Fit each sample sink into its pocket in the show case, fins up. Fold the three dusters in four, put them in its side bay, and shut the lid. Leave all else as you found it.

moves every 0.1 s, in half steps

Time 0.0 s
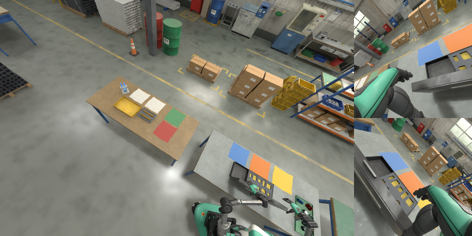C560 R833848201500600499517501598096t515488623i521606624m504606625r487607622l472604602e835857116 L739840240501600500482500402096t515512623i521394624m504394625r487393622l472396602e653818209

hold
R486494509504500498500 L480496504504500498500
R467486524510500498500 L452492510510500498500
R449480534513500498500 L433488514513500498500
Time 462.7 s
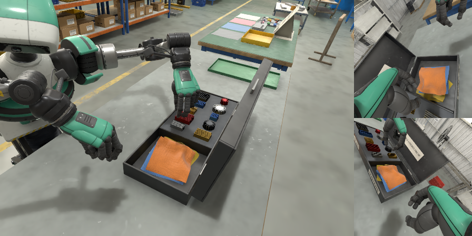C537 R461606350500600501600500505022t515528624i524566626m506566625r490540566l478539559e355569326 L510606403500600500470500595023t515472624i524435625m506435625r490459566l478461559e482592500

hold
B496501500
B484504499
B468508499
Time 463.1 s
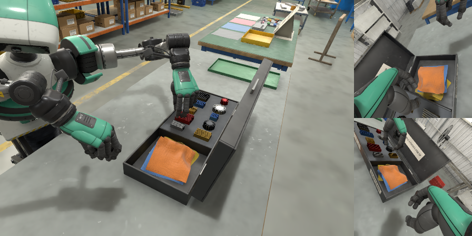C537 R459608352500600501600500505022t515528624i524566626m506566625r490540566l478539559e354569328 L508607405499600501470499595023t515472624i524435625m506435625r490459566l478461559e481592502

B456511499
B452512499
R497496506 B457511498
L503504497500500500500 B470508499
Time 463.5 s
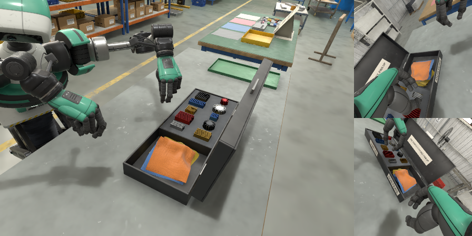C537 R446605370501600500600499504022t515528624i524566626m506566625r490540566l478539559e342569344 L495605424500600500470500595023t515472624i524435625m506435625r490459566l478461559e470592518

L506506492 B487504500
hold
hold
hold
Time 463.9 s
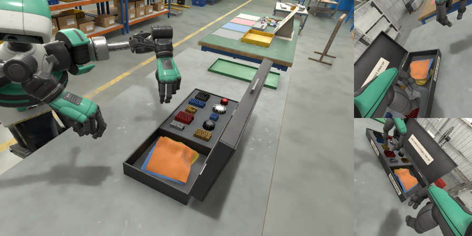C537 R447607370500600501600500504022t515528624i524566626m506566625r490540566l478539559e340569347 L496607423499600500470500595023t515472624i524435625m506435625r490459566l478461559e468593521

hold
hold
hold
hold
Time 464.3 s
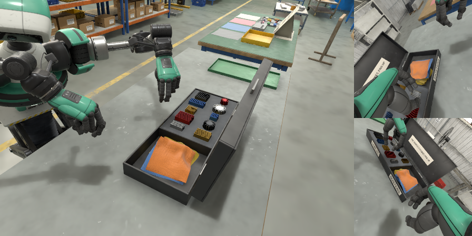C537 R446606371501600500600499504022t515528624i524566626m506566625r490540566l478539559e340569347 L495606424500600500470500595023t515472624i524435625m506435625r490459566l478461559e468592521

hold
hold
R494496497500500497500 L510486499497494497500t500502500i500498500m500497500
R490496493 L523474495493488496500t500508500i500492500m500492500
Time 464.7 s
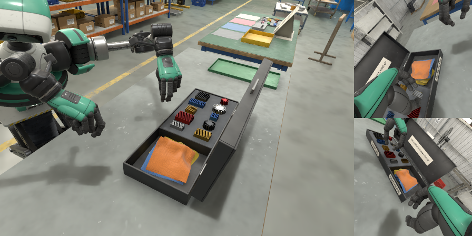C537 R446606370502600501600498504022t515528624i524566626m506566625r490540566l478539559e340569347 L497604424501600499467502594025t515473624i524433625m506433625r490459566l478461559e468592521

R484496485500498494500 L533460491489482494500t500513500i500487500m500487500
R479494484500496492500 L543450490486476491500t500513500i500487500m500487500
R478492482500496492500 L547444489485474490500m500492500
R478492482502498493500 L547444489485474490500
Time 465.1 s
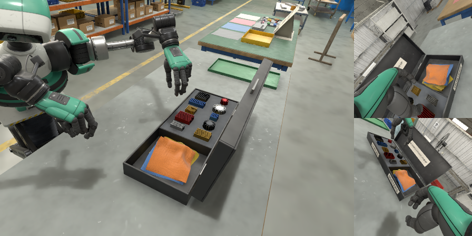C537 R442605366507600501600493506022t515528624i524566626m506566625r490540566l478539559e334571345 L507594421508599489452513587053t515487624i524419625m506419625r490459566l478461559e469590518

R479492481502498493500 L550446489485474490500
R479492481499496493500 L550446489486474488500
R478494479499496493500 L549448488486474488500
R477494481502498493500 L549448488485474490500
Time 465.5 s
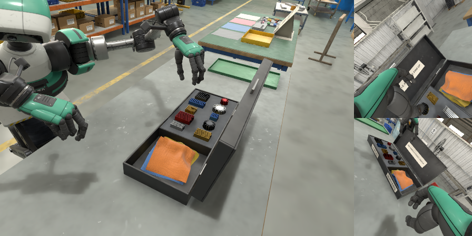C537 R437604362512599501599487509022t515528624i524566626m506566625r490540566l478539559e327575343 L518582418518597481438526574054t515488624i524419625m506419625r490459566l478461559e470587513

R478492482502498493500 L551452485486474488500e504482472
R479490481500498492500 L556456481488474487500e503476468
R479492481500496492500 L563464477488476487500
R478492482502496493500 L566468474489478488500
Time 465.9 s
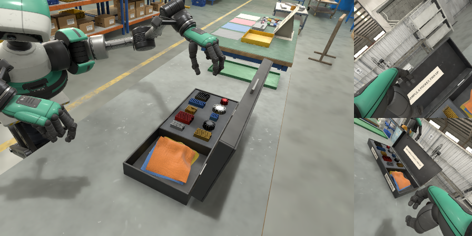C537 R433602358519598502598481511022t515528624i524566626m506566625r490540566l478539559e320577343 L531573414529593476428538558054t515488624i524419625m506419625r490459566l478461559e470583506

R478496482502498493500 L570478470492478488500
R479492481500498492500 L573480467492478486500
R481494482499496493500 L566484471493480487500
R484494485500498494500 L557484477493484490500
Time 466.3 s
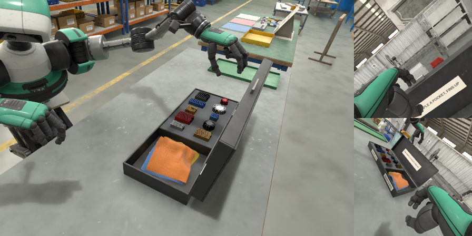C537 R429601354524597503596476513022t515528624i524566626m506566625r490540566l478539559e314581343 L546569407540589477424546545054t515488624i524419625m506419625r490459566l478461559e470580494

R488496490502498496500 L543488482495488491500
R492496494 L530492485496490493500
R494496497 L516496493
hold
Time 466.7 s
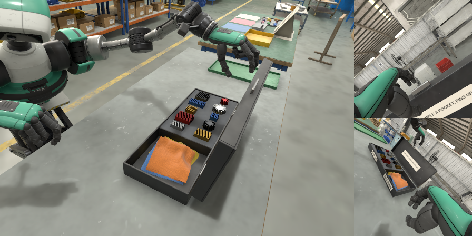C537 R427600353525597504596474513022t515528624i524566626m506566625r490540566l478539559e311582343 L552567404544587477423550539054t515488624i524419625m506419625r490459566l478461559e469579487

hold
hold
R500500500
hold
L506500497
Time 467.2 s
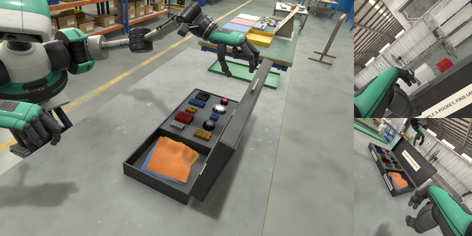C537 R427600353525597504596474513022t515528624i524566626m506566625r490540566l478539559e311582343 L552568405545587477423550539054t515488624i524419625m506419625r490459566l478461559e469579487

L514502492
L526506484
L539510480
L539518480
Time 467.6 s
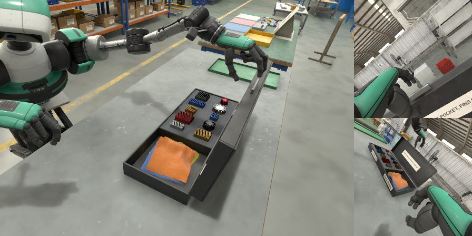C537 R427600353525597503596474513022t515528624i524566626m506566625r490540566l478539559e311582343 L559569401544587477423550540054t515488624i524419625m506419625r490459566l478461559e468578479

L527528485
L514532492
L506526500
L501514501
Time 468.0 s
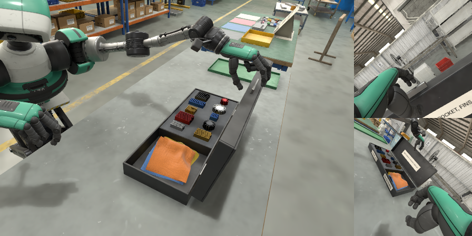C537 R428600353525597504596474513022t515528624i524566626m506566625r490540566l478539559e311582343 L562575400544587477423550539054t515488624i524419625m506419625r490459566l478461559e467580476

L499506501
hold
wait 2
L500500500
L500504500
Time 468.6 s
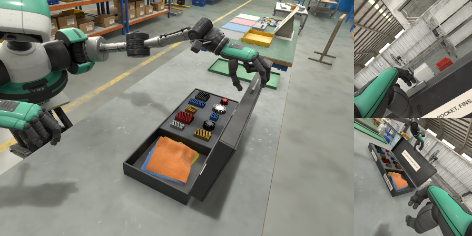C537 R427600353525597504596474513022t515528624i524566626m506566625r490540566l478539559e311582343 L562576400544587477423550539054t515488624i524419625m506419625r490459566l478461559e468581477

L500506500
L499508501
L499510501
L499510501e504496510
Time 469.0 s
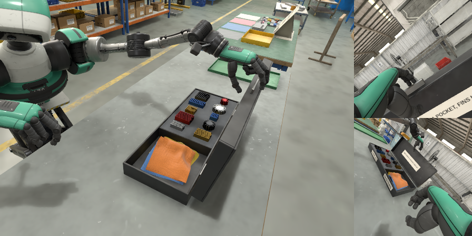C537 R427600353525597504596474513022t515528624i524566626m506566625r490540566l478539559e311582343 L562578400544587477423550539054t515488624i524419625m506419625r490459566l478461559e469582478

Re497494503 L500506500e500494508
L500502500e500502503
hold
L499500501
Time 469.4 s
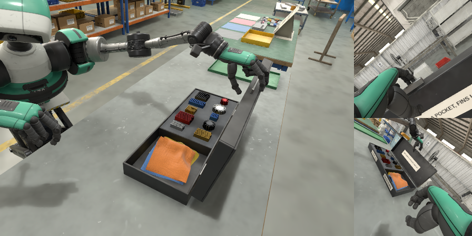C537 R427600353525597503596474513022t515528624i524566626m506566625r490540566l478539559e311581343 L562579399545587477423550539054t515488624i524419625m506419625r490459566l478461559e469582479

hold
hold
L497500503
L494498505
L491496505501500501500
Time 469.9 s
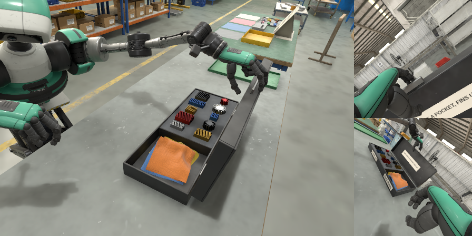C537 R428600353525597504596474513022t515528624i524566626m506566625r490540566l478539559e311581343 L561579400544587477423550539054t515488624i524419625m506419625r490459566l478461559e469582480

L491496505503500503500
L490494504504502504500
L490494504503502506500
L488492505503500506500
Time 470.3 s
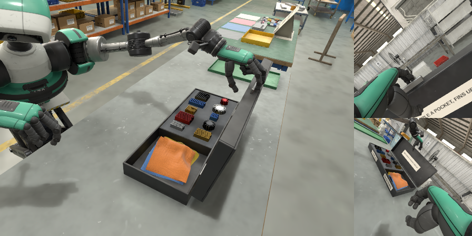C537 R428600353525597504596474513022t515528624i524566626m506566625r490540566l478539559e311581343 L559579401542588479422547541055t515488624i524418625m506419625r490459566l478461559e469581481

L490492507503500506500
L488492505
L488492505501500504500i500502500
L490494507503500506500
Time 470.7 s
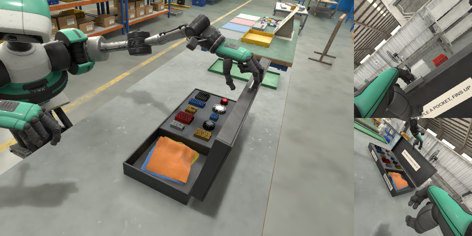C537 R428600353525597504596474513022t515528624i524566626m506566625r490540566l478539559e311581343 L557578402538590480420543542055t515488624i524418625m506418625r490459566l478461559e469580481

L491494505504500504500
L491494505504500504500
L488494505
L488494505501500504500m500501500
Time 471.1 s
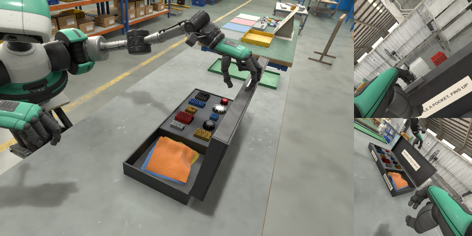C537 R428600353525597504596474513022t515528624i524566626m506566625r490540566l478539559e311581343 L555577403535592482419540543055t515488624i524418625m506418625r490459566l478461559e468579481

L490494507503498506500
L491494505503500506500
L490494507503500506500i499502500
L488494505
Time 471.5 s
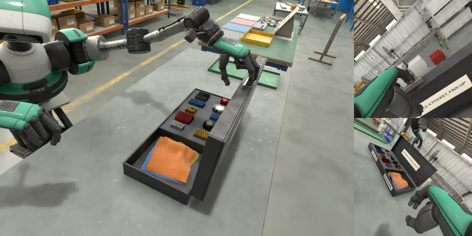C537 R428600353525597504596474513022t515528624i524566626m506566625r490540566l478539559e311581343 L553576404531594484417535543054t515488624i524419625m506418625r490459566l478461559e468577480

L488494505501500504500
L491494505503500506500
L490494504503500506500
L488494505504500504500i500501500
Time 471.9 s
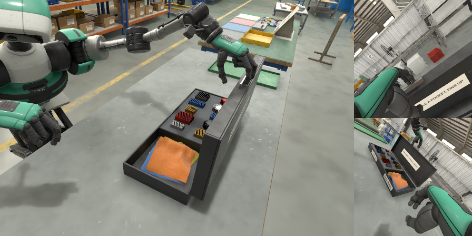C537 R428600353525597504596474513022t515528624i524566626m506566625r490540566l478539559e311581343 L551575405528595486416531544054t515488624i523419625m506419625r490459566l478461559e467576480

L490494507503500503500
L490496507501500504500
L490496507503500506500i501500500
L488494505503500506500
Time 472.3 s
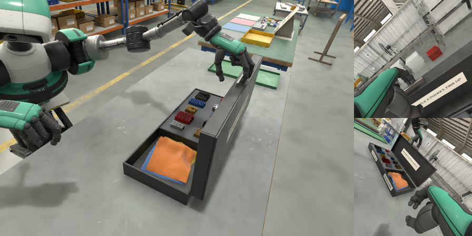C537 R428600353525597504596474513022t515528624i524566626m506566625r490540566l478539559e311581343 L549575407525596488415528544054t515488624i524419626m506419625r490459566l478461559e467575480

L490496504503500506500
L490496504503500506500
L488496505503500506500
L490496504
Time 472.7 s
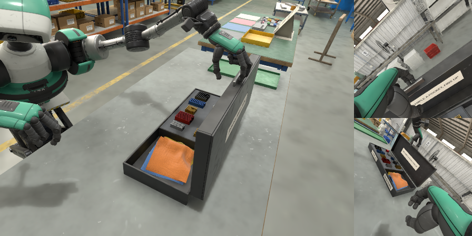C537 R428600353525597504596474513022t515528624i524566626m506566625r490540566l478539559e311581343 L547574407521597489414523545054t515488624i524419626m506419625r490459566l478461559e466574479

L494496503501500501500
L497498503i500501499
L499498501
hold
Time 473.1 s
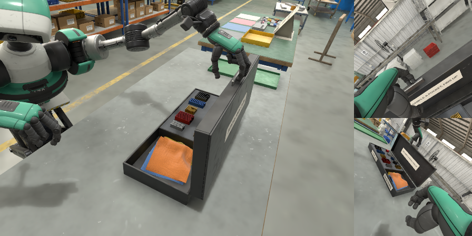C537 R428600353525597504596474513022t515528624i524566626m506566625r490540566l478539559e311581343 L546574408520598490414522545054t515488624i524419625m506419625r490459566l478461559e466574479

L500496500501500501500t500496500i499500500m500504500
L500492500503498506500t500490500m500510500
L499490501503498509500t500488500i500500501m500502500
L497492500503500506500t500489500m500498500
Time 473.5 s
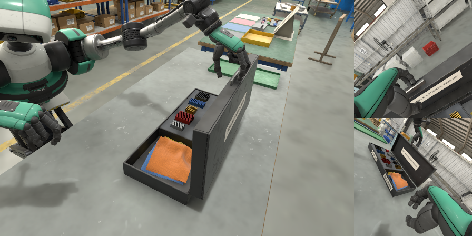C537 R428600353525597504596475513022t515528624i524566626m506566625r490540566l478539559e311581343 L546573408516598492412518545043t515479624i523419625m506424626r490459566l478461559e464571474

Lt500490500
Lt500499500i500501500m500502500
Lt500499499i500504500m500507499r500500499l501500499
Lt500498500i500503500m500503500r500501500l501500500
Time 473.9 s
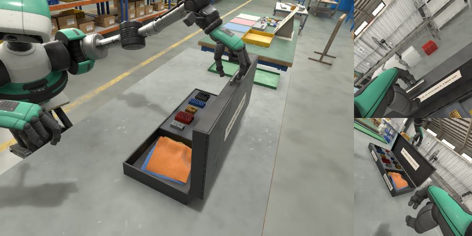C537 R428600353525597503596474513022t515528624i524566626m506566625r490540566l478539559e311581343 L546572408515598492412517545036t515473624i524420626m506423626r490459566l479461559e463570473

Li500508500
Li500512500m500499500r500500501l500500501
Lt500497500i500513500
Lt500501500i500501500m500501500
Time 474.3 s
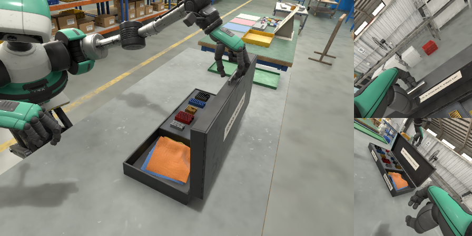C537 R427600353525597504596474513022t515528624i524566626m506566625r490540566l478539559e311581343 L546572408516598492412517545027t515470624i524432626m506424625r490460566l479461560e463570473

Lt500497499i499499499m500504499r500500499l500500499
Lt500493498i499501499m500507499r500500497l501500497
Lm500505499
Lt500501501m500501501r500500501l500500501
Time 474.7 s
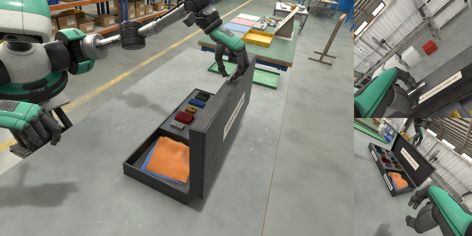C537 R427600353525597504596474513022t515528624i524566626m506566625r490540566l478539559e311581343 L546572408515598492412517545018t515464623i523433625m506430625r490460564l479461557e463570473

Li501504501m500505501
Lt500505501i501499500m500507500
Lt500499499i500501499m500501499r500500499
Lt501495498i499502499m500499499r500500497l501500497
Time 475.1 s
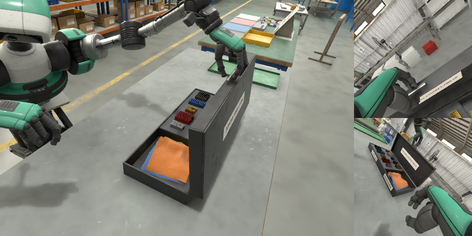C537 R428600353525597504596474513022t515528624i524566626m506566625r490540566l478539559e311581343 L546572408515598492412517545019t515468624i524433625m506434625r490460566l478461559e463570473

Lt501493498i499503499m500500499
Li500503500r500500497
Lt500498500r500500497l501500498
Ll500500498
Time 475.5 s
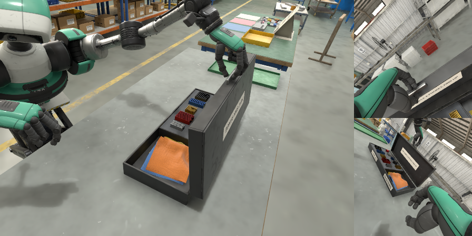C537 R428600353525597504596474513022t515528624i524566626m506566625r490540566l478539559e311581343 L546572408515598492412517545012t516461622i524435625m506434624r490460562l479461556e463570473

Lr500500497l500500498
Lt500499500m500501500r500499498l500499498
Lr500499498
Li500502500l500499499
Lt500499500m500501500r500499499l500499499
Ll500499499
L493500504499500499500t499499500i499502499m500501500r500499499
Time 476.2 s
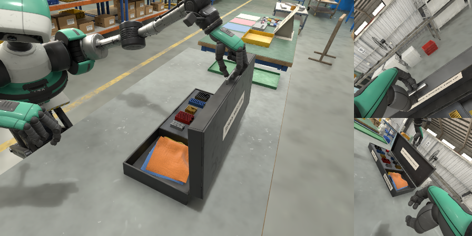C537 R427600353525597504596474513022t515528624i524566626m506566625r490540566l478539559e311581343 L546572408516598492412517545009t516460622i524437625m506435624r490459558l478459552e463570473

L486500508497500497500t499499500m500501500r500499499
L480502513496500493500i500502499
L474504516495500491500t500499500
L470506517495500491500e516524570
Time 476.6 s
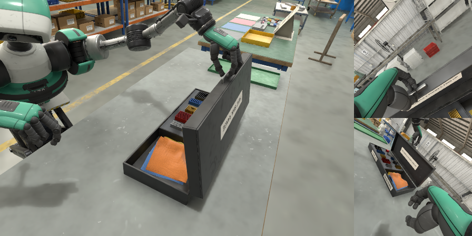C537 R428600353525597504596474513022t515528624i524566626m506566625r490540566l478539559e311581343 L542573410520597490413523544007t515459623i524438624m506436624r490458557l478459552e468576485

L468506516495500491500
L470508515496500490500
L470510515496500490500m500501500
L470510515493500490500
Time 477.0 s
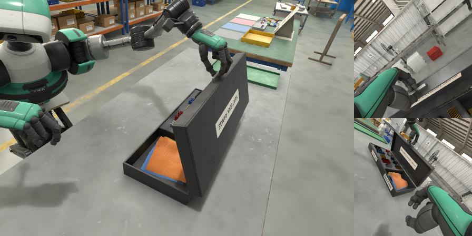C537 R427600353525597504596474513022t515528624i524566626m506566625r490540566l478539559e311581343 L536575413528595486415531543007t515459623i524438624m506436624r490458557l478459552e470580497

L470512515493502490500i500502500
L473512515495502491500t500499500
L473512515495500491500
L473514515495500491500t500498499
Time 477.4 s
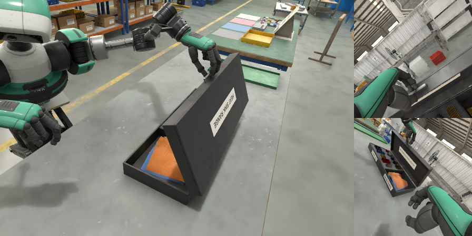C537 R427600353525597504596474513022t515528624i524566626m506566625r490540566l478539559e311581343 L530577416535592481418540542007t515459623i524438625m506437624r490458557l478459552e471584507

L473514515496500490500
L474516513496500490500t500499500
L473516512495500491500r500500501l500500501
L474516513495500491500
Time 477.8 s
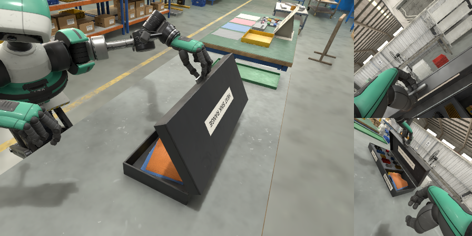C537 R427600353525597504596474513022t515528624i524566626m506566625r490540566l478539559e311581343 L524580419542588478422548540007t515460623i524439625m506437624r490458558l478459552e469588515

L474518513496500490500
L478518512497500491500
L481516509496500493500t501500500i499500500m500499500r500500501l501501501
L486512508496500496500t501501500r500501502l501501502
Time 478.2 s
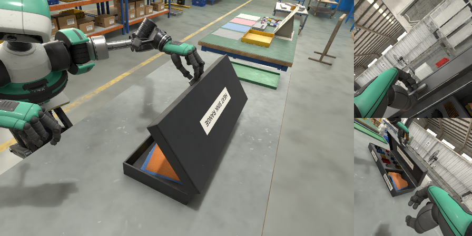C537 R427600353525597504596474513022t515528624i524566626m506566625r490540566l478539559e311581343 L519584421548584475425554538007t515460623i524439625m506437624r490458559l478459553e468591521

L490508507499500496500r500501502
L494504503r500501502
Lt500497499i500501500m500501500
Lt499507501i501501501m500503501r500501505l500501505
